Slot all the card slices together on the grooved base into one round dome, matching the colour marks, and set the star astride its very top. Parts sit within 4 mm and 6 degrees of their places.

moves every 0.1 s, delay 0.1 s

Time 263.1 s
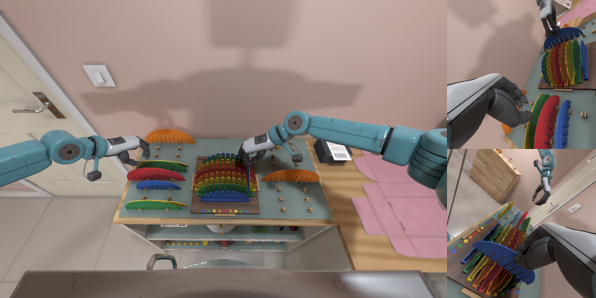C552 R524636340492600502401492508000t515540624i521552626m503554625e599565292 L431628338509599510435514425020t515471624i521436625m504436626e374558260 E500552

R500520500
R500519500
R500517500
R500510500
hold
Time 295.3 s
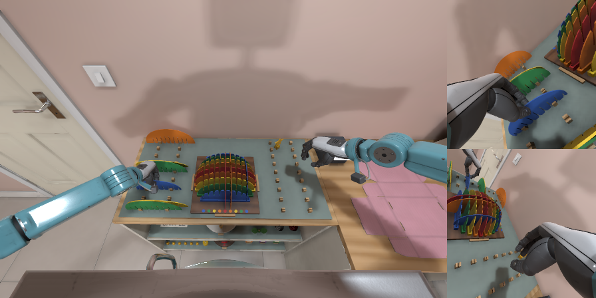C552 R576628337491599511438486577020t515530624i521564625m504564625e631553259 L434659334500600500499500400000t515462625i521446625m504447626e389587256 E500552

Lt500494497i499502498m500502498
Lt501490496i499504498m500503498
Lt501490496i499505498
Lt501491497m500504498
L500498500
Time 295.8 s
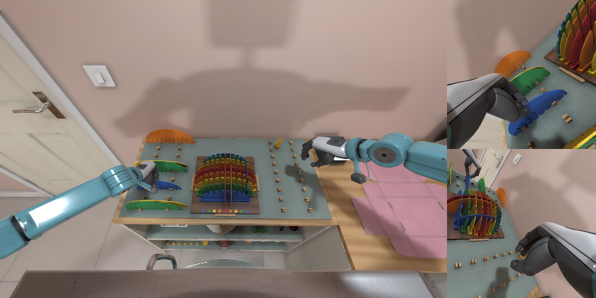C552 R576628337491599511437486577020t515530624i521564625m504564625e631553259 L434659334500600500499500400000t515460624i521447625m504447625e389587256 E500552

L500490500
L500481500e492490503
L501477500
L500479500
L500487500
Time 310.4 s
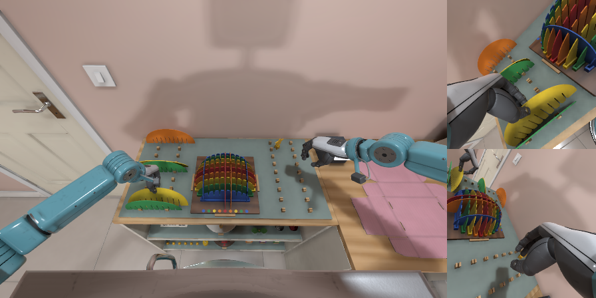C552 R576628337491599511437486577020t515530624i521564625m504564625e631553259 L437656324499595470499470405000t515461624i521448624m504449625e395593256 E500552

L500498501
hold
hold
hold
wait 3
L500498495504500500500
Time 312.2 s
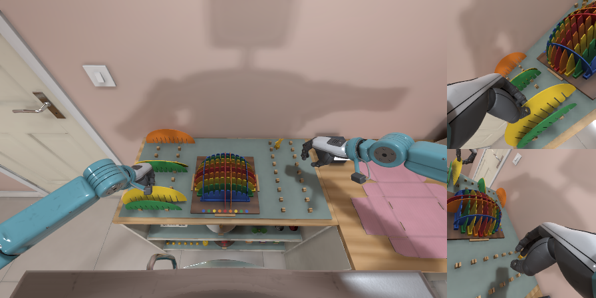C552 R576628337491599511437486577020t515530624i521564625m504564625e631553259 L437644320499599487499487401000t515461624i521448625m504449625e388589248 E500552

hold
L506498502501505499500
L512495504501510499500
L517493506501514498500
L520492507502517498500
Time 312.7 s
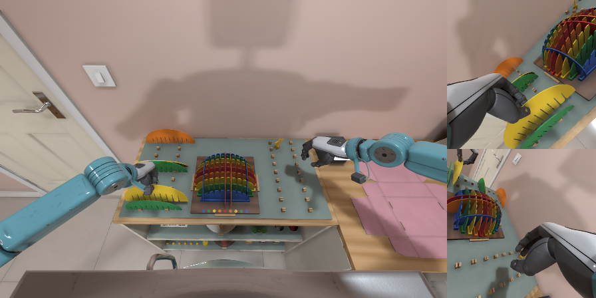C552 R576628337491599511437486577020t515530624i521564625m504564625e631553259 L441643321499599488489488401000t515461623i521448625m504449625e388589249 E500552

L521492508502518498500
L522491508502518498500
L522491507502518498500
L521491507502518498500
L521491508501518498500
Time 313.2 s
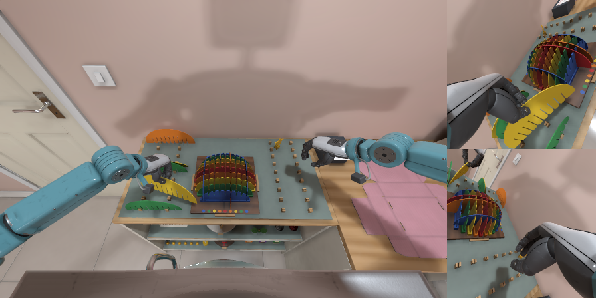C552 R576628337491599511437486577020t515530624i521564625m504564625e631553259 L452638325499600492457492410000t515461623i521448625m504449625e390588256 E500552

L521491508502519498500
L522491508502519498500
L522491507502518498500
L521491507502518498500
L521491508502518498500
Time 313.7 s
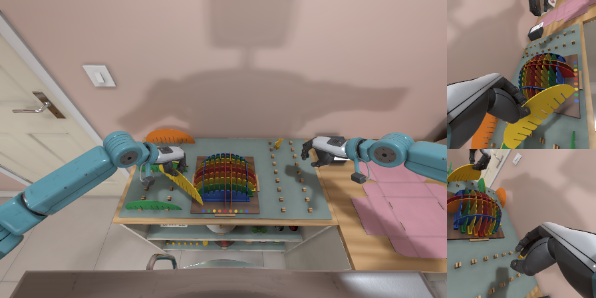C552 R576628337491599511437486577020t515530624i521564625m504564625e631553259 L464634329500600495429497429000t515461623i521448625m504449625e393587265 E500552

L521492508501518498500
L521491508501518498500
L521491507502518498500
L521491507502518498500
L521491508502518498500
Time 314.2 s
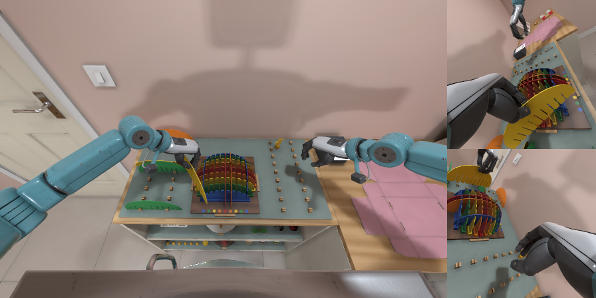C552 R576628337491599511437486577020t515530624i521564625m504564625e631553259 L475629334502600498410501457000t515461623i521448625m504449625e400585275 E500552

L521491508502518498500
L521491508502518498500
L521492508502518498500
L521492508502518498500
L520492507502517498500
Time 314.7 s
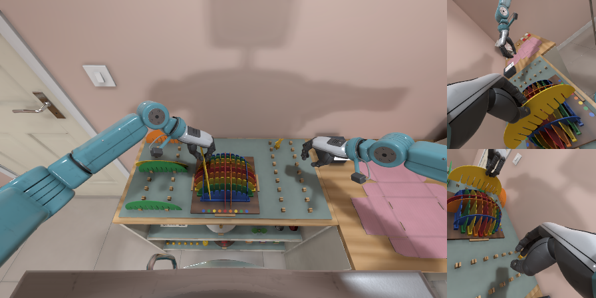C552 R576628337491599511437486577020t515530624i521564625m504564625e631553259 L486624338506600500401506489000t515461623i521448625m504449625e410583285 E500552

L517493506501514499500
L513494504501511499500
L507497502
L502499501
L499500500500500500500
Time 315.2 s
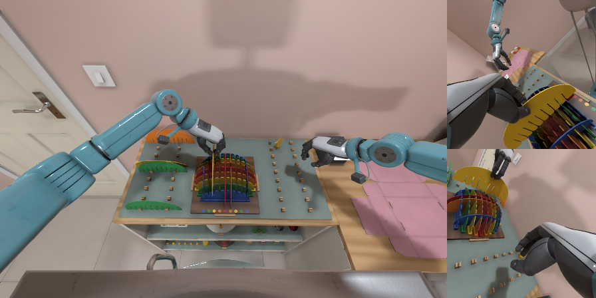C552 R576628337491599511437486577020t515530624i521564625m504564625e631553259 L493622340508600500401508509000t515461623i521448625m504449625e420580291 E500552

hold
L500500500
L500500500500501499500
L500500500499501498500
hold
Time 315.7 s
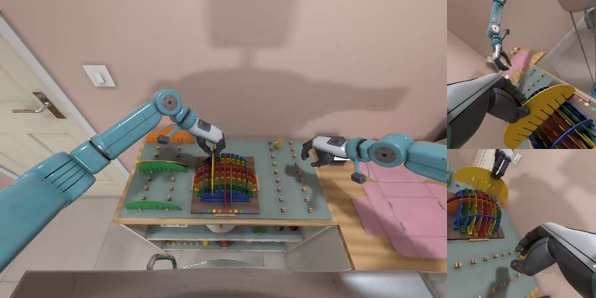C552 R576628337491599511437486577020t515530624i521564625m504564625e631553259 L493621340509600500401509510000t515461623i521448625m504449625e420580291 E500552

hold
L500508500
L500516500
L500521500t499492498
L500520500500500499500
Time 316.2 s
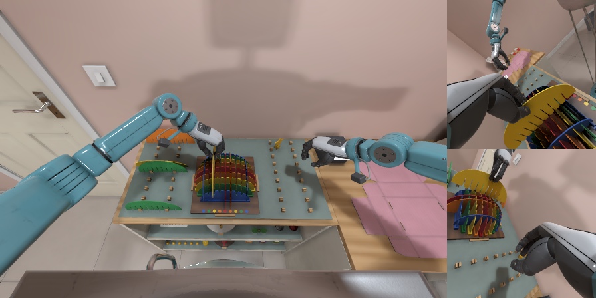C552 R576628337491599511437486577020t515530624i521564625m504564625e631553259 L493626340510600499401510510000t515461623i521448625m504449625e421581291 E500552

L500520500
L500520500
L500520500
L500520500
L500519500
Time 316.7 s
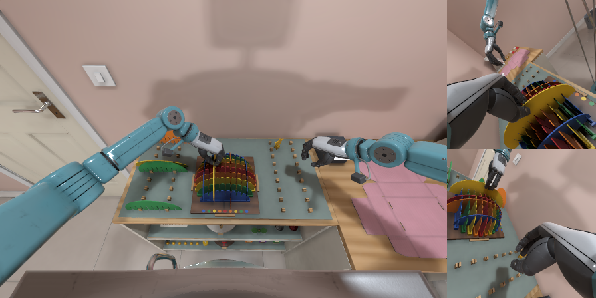C552 R576628337491599511437486577020t515530624i521564625m504564625e631553259 L493637340511599499401511510000t515461624i521448625m504449625e424585289 E500552

L500516500
L500510500
hold
hold
hold
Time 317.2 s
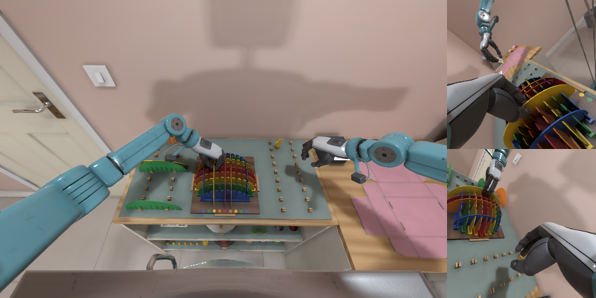C552 R576628337491599511437486577020t515530624i521564625m504564625e631553259 L493642340510599499401511510000t515461624i521448625m504449625e426587288 E500552

Lt500496498i500502499m500502499
Lt500499500i500501500m500501500
Lt500501500i500499500m500499500
Lt500502500i500498500m500498500
Lt500502500i500497500m500497500
Lt500503500i500497500m500497500
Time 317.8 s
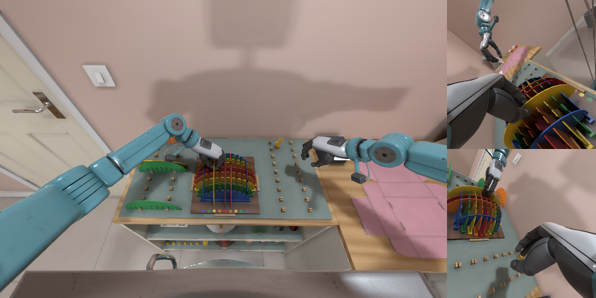C552 R576628337491599511437486577020t515530624i521564625m504564625e631553259 L493642340510599499401510510002t515463624i521446625m504448625e426587288 E500552

Lt500507500i500491500m500490500
Lt500505500
hold
hold
hold
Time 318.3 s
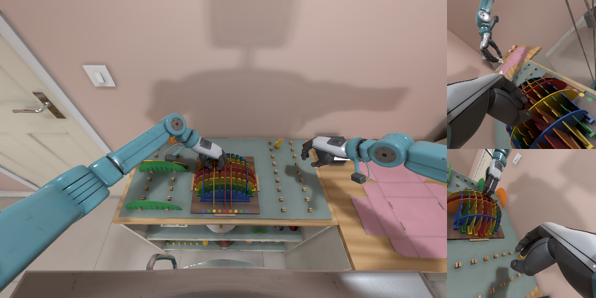C552 R576628337491599511437486577020t515530624i521564625m504564625e631553259 L493642340510599499401510510017t515469624i521437625m504437625e426587288 E500552

Lm500499500
L500499500
L500497500
L497492499500498500500e492496501
L493485498500496501500
L487486495499491501500
L481494491499486501500
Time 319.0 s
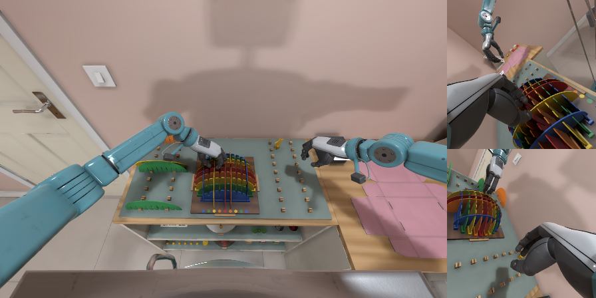C552 R576628337491599511437486577020t515530624i521564625m504564625e630553259 L492639340510600500401510507018t515470624i521437625m504437625e422586288 E500552

L477502489499482500500
L477505489499481500500
L477505489499481501500
L477505489499482501500
L477505489499482501500
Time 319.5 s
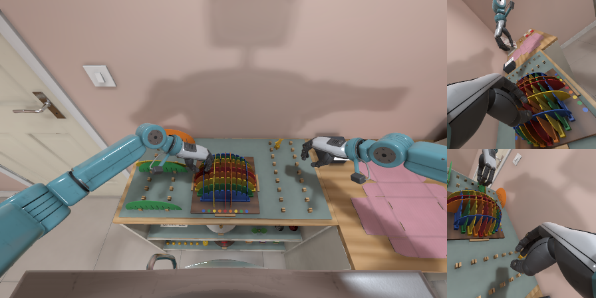C552 R576628337491599511437486577020t515530624i521564625m504564625e631553259 L480639335508600501403508476018t515470624i521437625m504437625e407588277 E500552

L477505489499481501500
L477505489499481501500
L477505488499481501500
L477505489499481501500
L477505489499482501500
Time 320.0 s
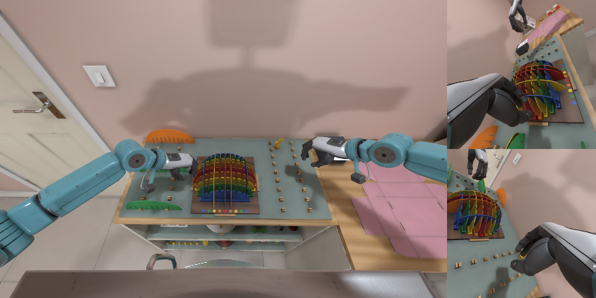C552 R576628337491599511437486577020t515530624i521564625m504564625e631553259 L468642329506600502417506444018t515470624i521437625m504437625e395589264 E500552

L477505489499482501500
L477505489499481501500
L477505489499481501500
L477505489499481501500
L477506489499481501500
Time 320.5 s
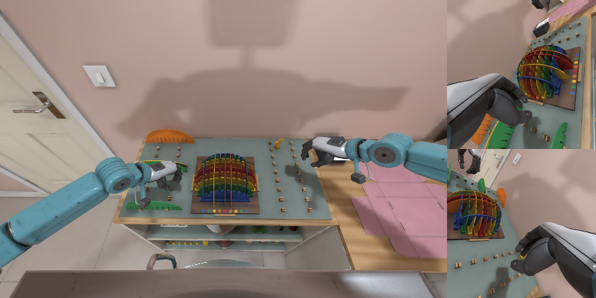C552 R576628337491599511437486577020t515530624i521564625m504564625e631553259 L455644323504600502441504419018t515470624i521437625m504437625e389590251 E500552

L477505489499481501500
L477505489499482501500
L477505489499482501500
L477506489499481501500
L478505489499481502500
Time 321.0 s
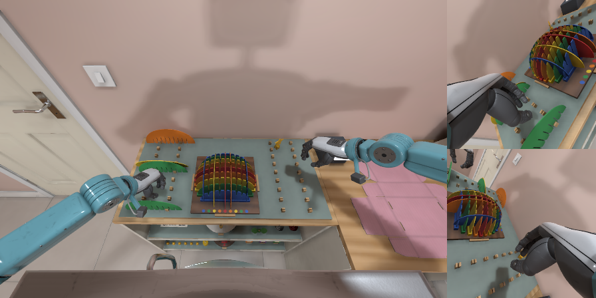C552 R576628337491599511437486577020t515530624i521564625m504564625e631553259 L443647317502600501471502404018t515470624i521437625m504437625e387590239 E500552

L480504490499484502500e500501485
L484504493500487501500e499500489
L489503496500491501500e500501493
Le501501497
hold
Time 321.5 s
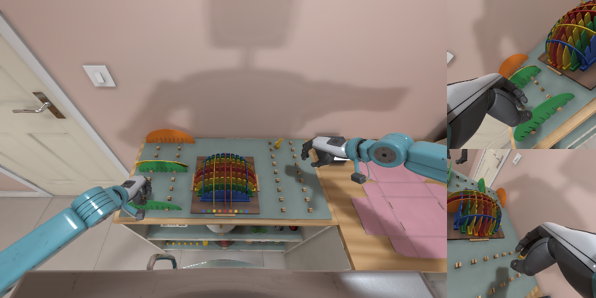C552 R576628337491599511437486577020t515530624i521564625m504564625e631553259 L433649313500600501498501400018t515470624i521437625m504437625e387591231 E500552

hold
hold
L501507499t500496500i500504500m500504500
L501515499499500499500
L501517499t500496500m500504500
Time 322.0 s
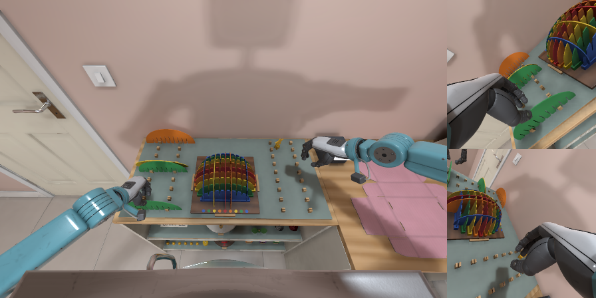C552 R576628337491599511438486577020t515530624i521564625m504564625e631553259 L433651312500600500499500400015t515468624i521439625m504438625e388592231 E500552

L500515499t500496500i500504500m500504500
L500509499t500496500i500504500m500504500
Lt500496500i500504500m500504500
Lt500496500i500505500m500504500
Lt500496500i500504500m500504500
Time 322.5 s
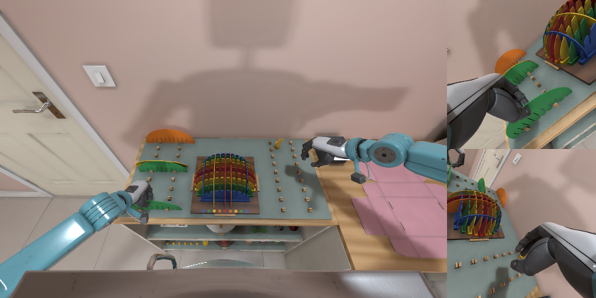C552 R576628337491599511437486577020t515530624i521564625m504564625e631553259 L434656312500600500499500400003t515462624i521444625m504444625e390593230 E500552

Lt500496500i500505500m500504500
Lt500498499i499501499m500499500
Lt500494498i499503498m500500499
Lt501490496i499505497m500501498
L500499501m500503499
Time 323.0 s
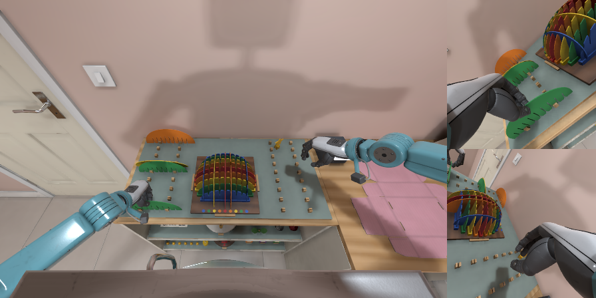C552 R576628337491599511437486577020t515530624i521564625m504564625e631553259 L434656312500600500499500400000t515460624i521447625m504446625e390593230 E500552

L500490501i500507498m500503499
L500481501
L500477500
L500480500501500501500
L500488500
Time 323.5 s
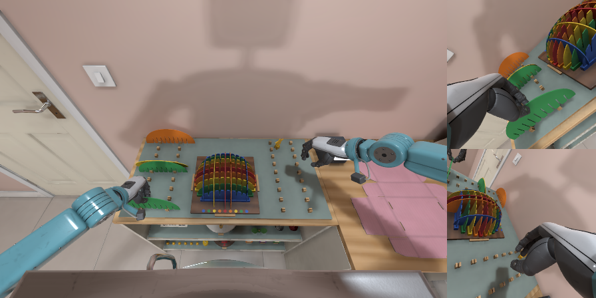C552 R576628337491599511437486577020t515530624i521564625m504564625e631553259 L434648312500600500499500400000t515460624i522447625m504446625e388591231 E500552

hold
hold
hold
L506497504500505500500
L513494507500511499500
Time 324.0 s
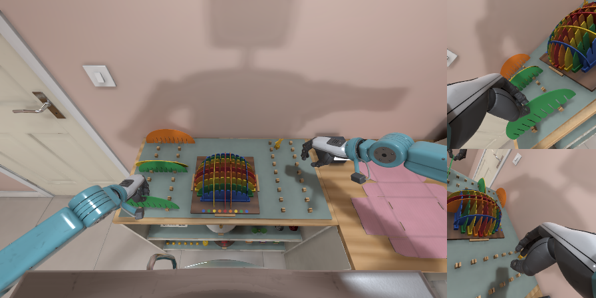C552 R576628337491599511437486577020t515530624i521564625m504564625e631553259 L434646312500600500498500400000t515460624i522447625m504446625e387591231 E500552

L518492510500515499500
L520492511500517499500
L522491511501518499500
L523491512501519499500
L523491512501519499500
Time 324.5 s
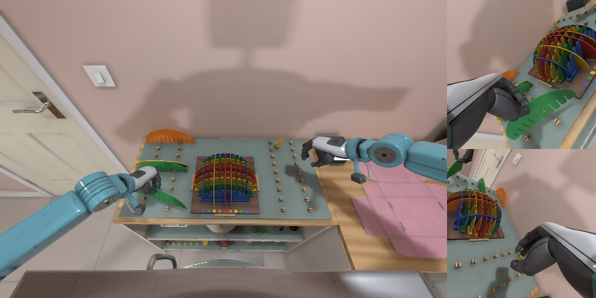C552 R576628337491599511437486577020t515530624i521564625m504564625e631553259 L444642318501600501469501405000t515460624i522448625m504446625e386589240 E500552

L522490512501518499500
L522490512500518499500
L523490512500519499500
L523491512500519499500
L522491512501518499500
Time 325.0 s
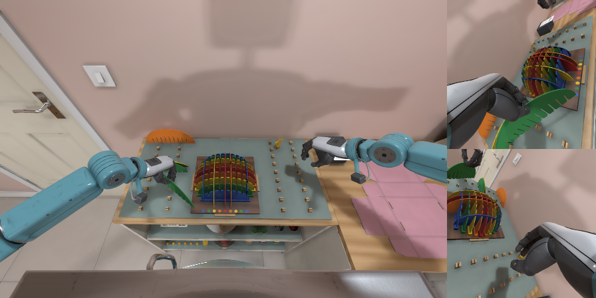C552 R576628337491599511437486577020t515530624i521564625m504564625e631553259 L456637324503600501439503421000t515460624i522448625m504446625e388588252 E500552

L522491512501518499500
L522491511500518499500
L522491512500519499500
L522491512501519499500
L523491512501518499500
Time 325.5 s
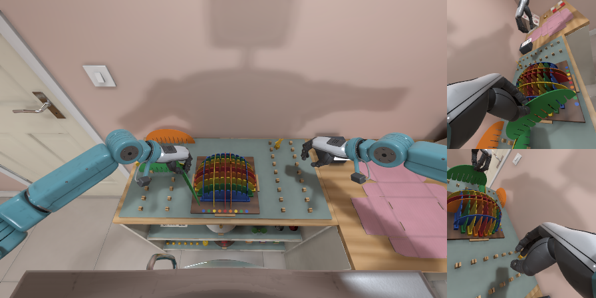C552 R576628337491599511437486577020t515530624i521564625m504564625e631553259 L468632331504600501416504446000t515460624i522448625m504446625e394587266 E500552

L523491512500518499500
L522490512500518499500
L522490512501518499500
L522491512501518499500
L522491511501518499500
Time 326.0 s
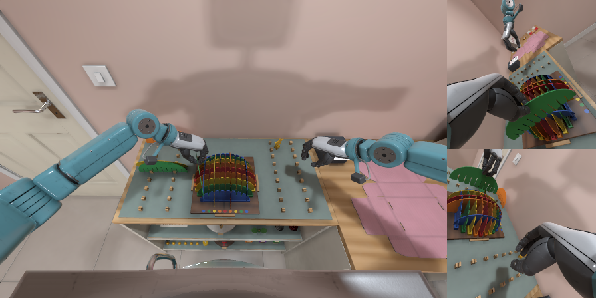C552 R576628337491599511437486577020t515530624i521564625m504564625e631553259 L480627337506600500403506477000t515460624i522448625m504446625e405585279 E500552

L518492509501515499500
L513494507501511500500
L507497504500506500500
hold
hold
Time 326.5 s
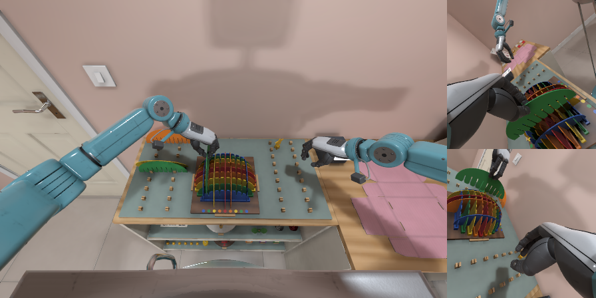C552 R576628337491599511437486577020t515530624i521564625m504564625e631553259 L488624341507600499400507498000t515460624i522448625m504446625e415582288 E500552

hold
L499508500
L499516500501499499500
L500519499
L500519499
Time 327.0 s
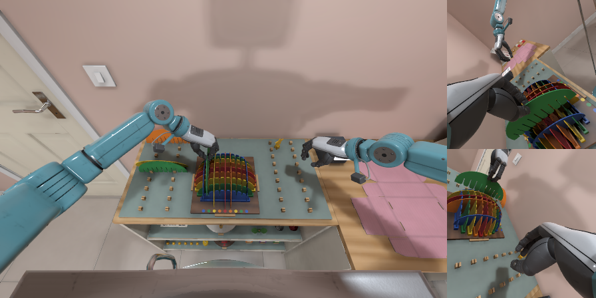C552 R576628337491599511437486577020t515530624i521564625m504564625e631553259 L487629341508600500400508497000t515460624i522448625m504446625e416583287 E500552

L500519500
L501519500
L500519500
L500518500
L500517500
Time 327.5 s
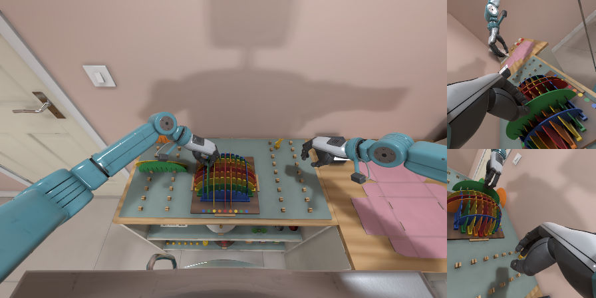C552 R576628337491599511437486577020t515530624i521564625m504564625e631553259 L487639341508600500400508497000t515460624i522448625m504446625e418586285 E500552

L500516500
L500510500
hold
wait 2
Lt501496499i499503499m500501500
Lt501500500i500501500m500501500
